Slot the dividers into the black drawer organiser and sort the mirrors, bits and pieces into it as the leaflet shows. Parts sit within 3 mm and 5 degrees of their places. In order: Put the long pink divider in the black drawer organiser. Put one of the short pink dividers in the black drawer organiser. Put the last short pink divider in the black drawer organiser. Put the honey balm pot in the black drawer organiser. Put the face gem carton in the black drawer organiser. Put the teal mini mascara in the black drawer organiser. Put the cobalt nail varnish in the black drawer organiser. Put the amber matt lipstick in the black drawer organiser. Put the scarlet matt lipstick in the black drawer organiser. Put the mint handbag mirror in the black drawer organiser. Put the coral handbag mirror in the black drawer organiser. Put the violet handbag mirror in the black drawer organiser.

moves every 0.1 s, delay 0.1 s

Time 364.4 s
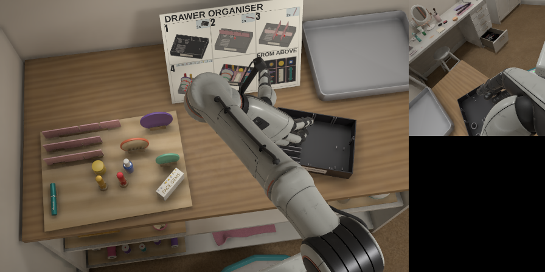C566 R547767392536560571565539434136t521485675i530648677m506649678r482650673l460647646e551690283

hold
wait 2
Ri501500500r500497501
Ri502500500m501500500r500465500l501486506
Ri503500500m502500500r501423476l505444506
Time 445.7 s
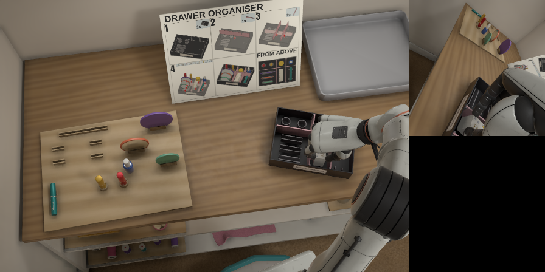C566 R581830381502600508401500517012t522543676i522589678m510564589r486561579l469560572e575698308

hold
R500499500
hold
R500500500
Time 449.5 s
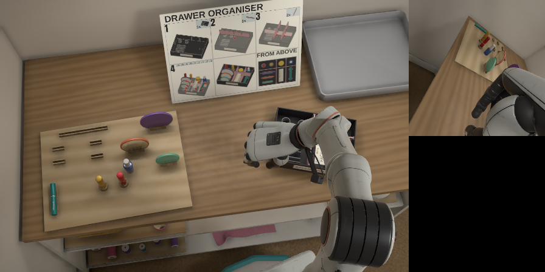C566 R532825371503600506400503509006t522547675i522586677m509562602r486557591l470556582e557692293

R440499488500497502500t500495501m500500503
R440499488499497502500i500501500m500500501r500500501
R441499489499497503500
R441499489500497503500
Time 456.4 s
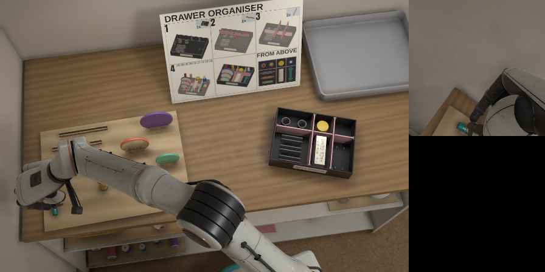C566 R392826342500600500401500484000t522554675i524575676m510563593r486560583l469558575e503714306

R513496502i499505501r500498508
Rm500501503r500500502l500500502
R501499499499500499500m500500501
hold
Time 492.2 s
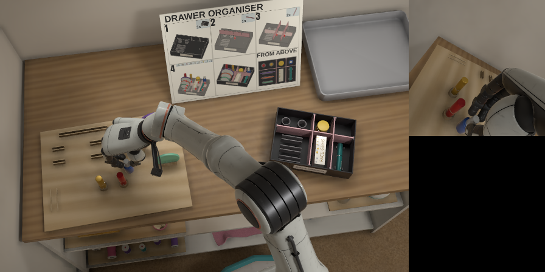C566 R442829375500600500401500512013t522552676i531586678m506586677r486557594l470556585e527703311

Rt500503500m500498500
Rt500504500i500498500m500497500
Rt500505499i500498500m500497499
Rt500506499i500496499m500497499
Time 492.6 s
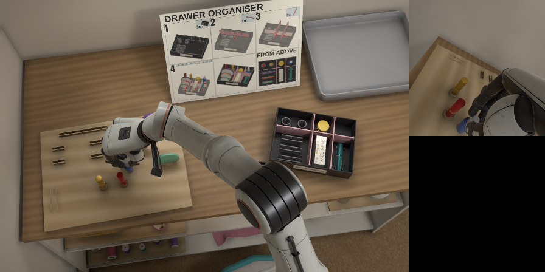C566 R442829375500600500401500512008t522554677i531585679m506582677r486557594l470556585e527703311

Rt500507498m500496498
hold
hold
Rt500507498
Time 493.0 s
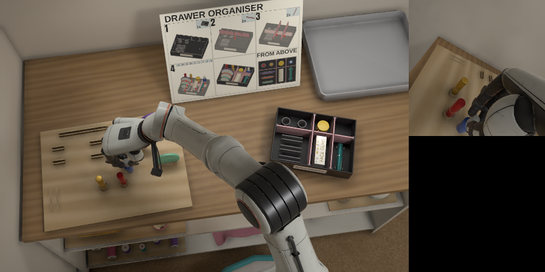C566 R442829375500600500401500512006t522556676i531585679m505581676r486557594l470556585e527703311

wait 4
R501487499
R501473499
R503457500
R508452501500501500500
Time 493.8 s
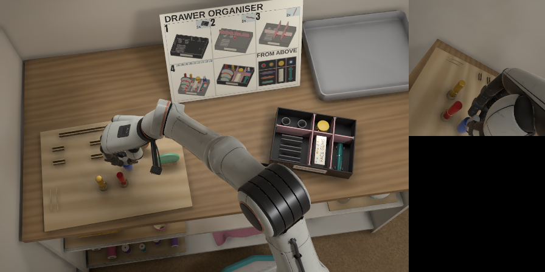C566 R442823375500600500401500512006t522556676i531585679m505581676r486557594l470556585e529701309

R529461505500504499500
R551476508499507499500
R562487511499509500500
R564492511499509499500
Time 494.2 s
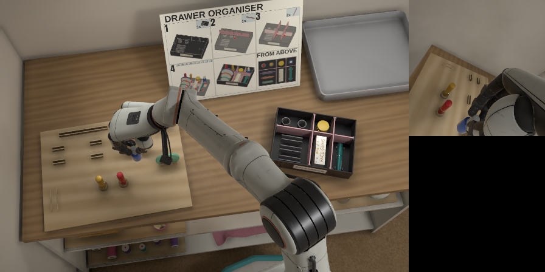C566 R454808377500600500402500518006t522556676i531585679m505581676r486557594l470556585e538695300

R564495511499508499500
R564497511499508499500
R564498511499509498500
R564499511499509498500
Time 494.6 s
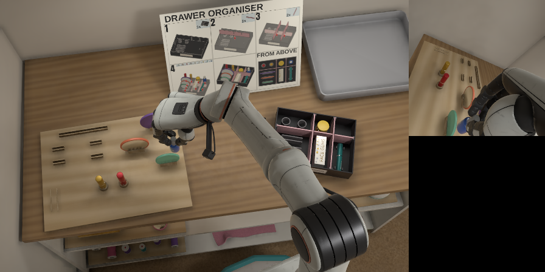C566 R481805382498600500405498531006t522556676i531585679m505581676r486557594l470556585e548692293

R565500511500508498500
R565501510500508498500
R563501510499509498500
R563502511499509497500
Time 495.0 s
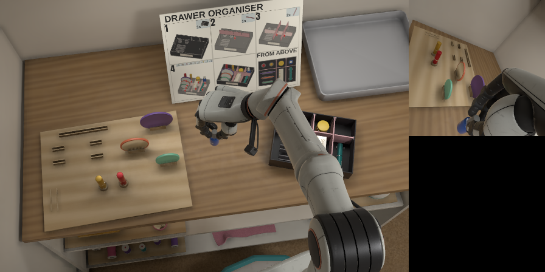C566 R508805387498600500410498543006t522556676i531585679m505581676r486557594l470556585e554691288

R564503511499509498500
R564503511499509498500
R564504511499508498500
R564505511499508498500
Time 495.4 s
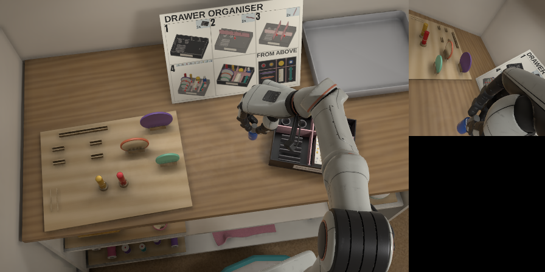C566 R536805393499600500416499555006t522556676i531585679m505581676r486557594l470556585e557691289

R565506511500509498500
R564506510500509498500
R564507511500509498500
R563509511499509498500
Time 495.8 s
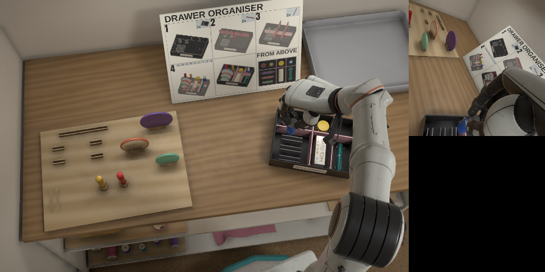C566 R563808398499600499424500565006t522556676i531585679m505581676r486557594l470556585e563693296

R562511510499509498500
R562513510500508498500
R554516509500507498500
R543519507500506499500
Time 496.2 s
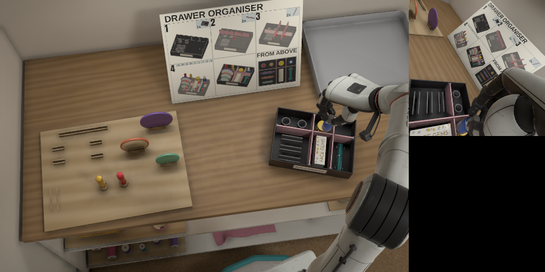C566 R590812403499600498433501574006t522556676i531585679m505581676r486557594l470556585e573697305

R526520504501504499500
R512519502501502498500
R503511500
hold
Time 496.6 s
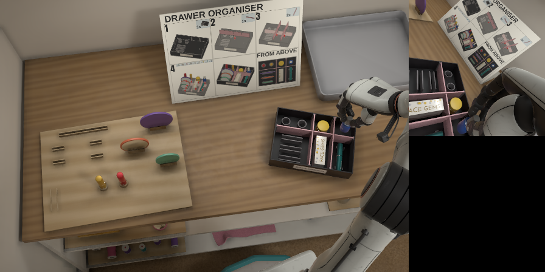C566 R603821405499600498438501578006t522556676i531585679m505581676r486557594l470556585e580701311

R500499499
hold
hold
hold
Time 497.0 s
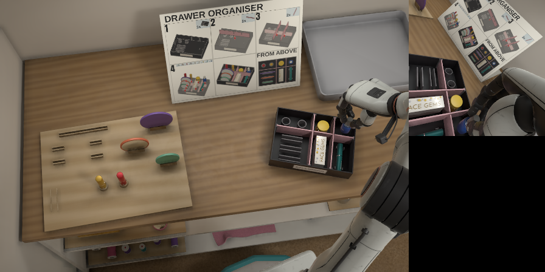C566 R603822405501600499438501579006t522556676i531585679m505581676r486557594l470556585e580701311

R498499499
hold
hold
R499499499
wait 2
R500501499
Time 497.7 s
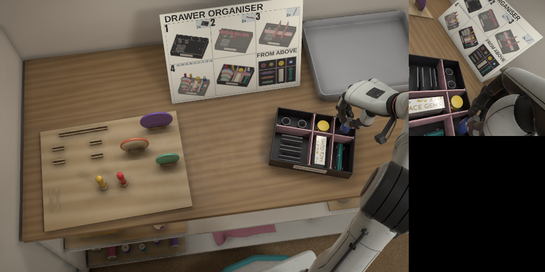C566 R603822405501600499438502579006t522556676i531585679m505581676r486557594l470556585e580701311

R499503499
R499504499500500501500
R499504499
R500505499501500501500
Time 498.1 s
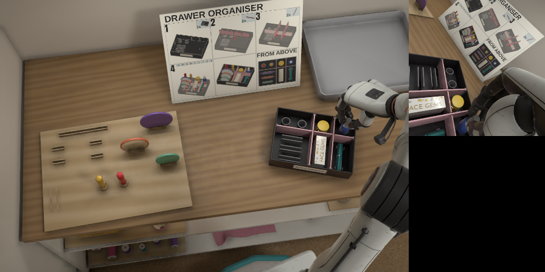C566 R603823405500600498438501579006t522556676i531585679m505581676r486557594l470556585e580702311

R499505498
R499505498
R499505499
R499505500
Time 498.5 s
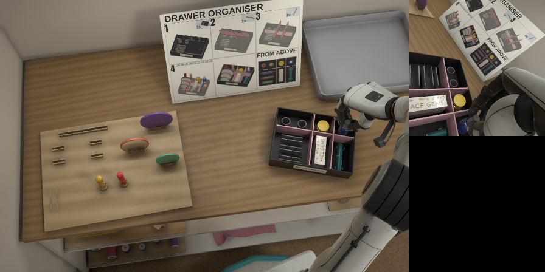C566 R603826405499600499438500579006t522556676i531585679m505581676r486557594l470556585e581702312

R499504500
R500504499
R500504499
R500505499
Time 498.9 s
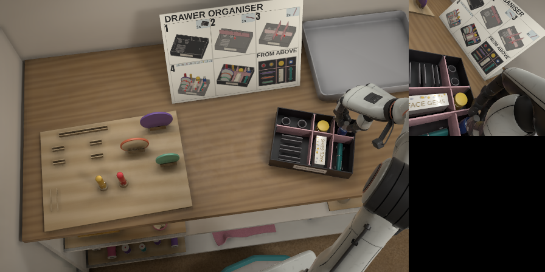C566 R603829405499600499438500579006t522556676i531585679m505581676r486557594l470556585e582703313

hold
R499501499
hold
hold
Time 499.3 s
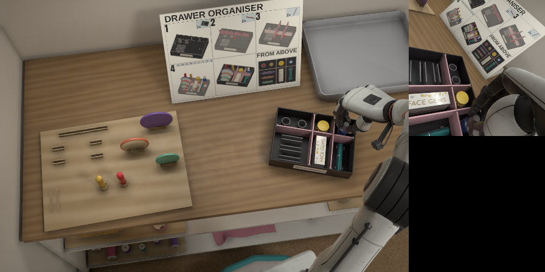C566 R603830405499600499438500579005t522556676i531585679m505581676r486557594l470556585e582704314

hold
Rt500499499i500502500m500502500
Ri499502500
hold
Rt500496501i500502500m501502500
Rt500495501
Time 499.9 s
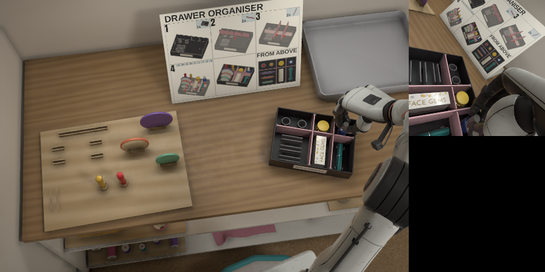C566 R603830405499600499438500579009t522555676i530587679m505583676r486557594l470556585e582704314

Rt499496501i501502500m500502500
Rt499500500i501502500m499502500
Rt499502500
Ri500501500m500502500
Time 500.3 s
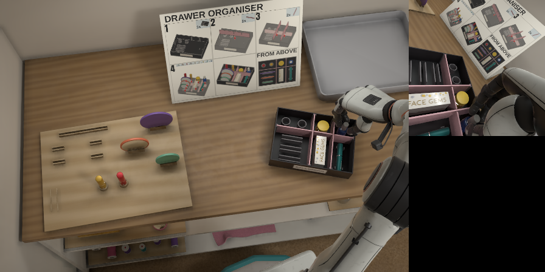C566 R603830405499600499438500579015t521551676i531590679m505585676r486557594l470556585e582704314

Rt499500500i499501500m500502501
Rm500500501
Rt500498500i499501500
R500498499t501492500i503498499m503502501
R499489499t501489500i503501499m503506501
R495479499499500500500m503505501
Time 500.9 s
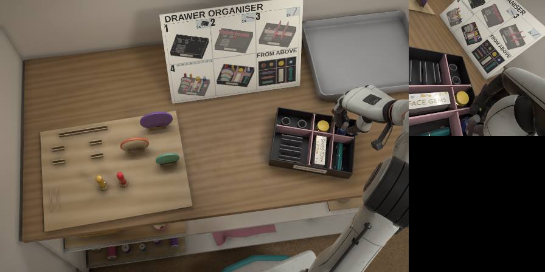C566 R603830405499600499438500579018t521550676i531590678m506587677r486557594l470556585e582704314

R479478495497501498500m501503500
R460484492496502496500
R446489489496503496500
R442491487497504496500
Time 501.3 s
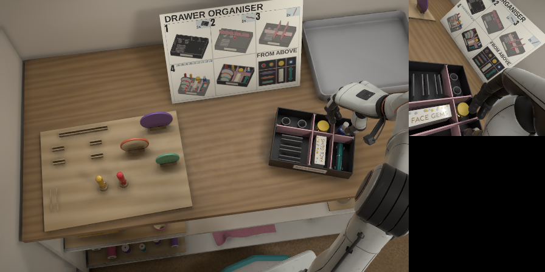C566 R594822403502600496440505579030t521541676i533592678m509592678r486557594l470556585e575699308

R440492486499504497500
R438493485500504497500
R439495485500504498500
R440495486500505498500
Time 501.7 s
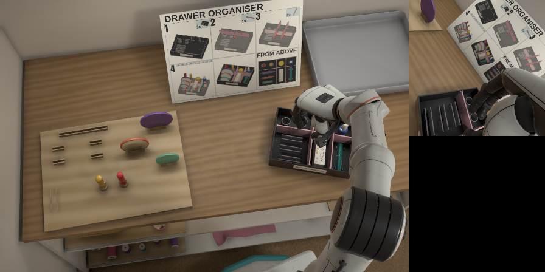C566 R565819396508599492446511584030t521541676i533592678m509592678r486557594l470556585e560692292

R440495486500505498500
R440496486500504499500
R445497487500504499500
R449497488501504499500
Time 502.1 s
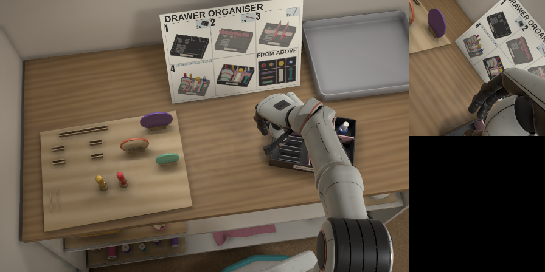C566 R542817390512599492452513587030t521541676i533592678m509592678r486557594l470556585e556690285

R452497489501504500500
R453498489500504500500
R455498489500504500500
R454498489501504500500
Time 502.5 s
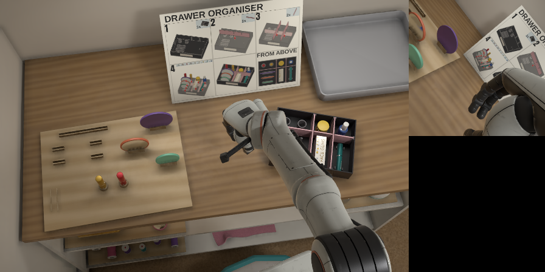C566 R521817385514599492458514590030t521541676i533592678m509592678r486557594l470556585e554690281

R453498489501504500500
R450499488501504499500
R445499487501505499500
R442499486501505499500
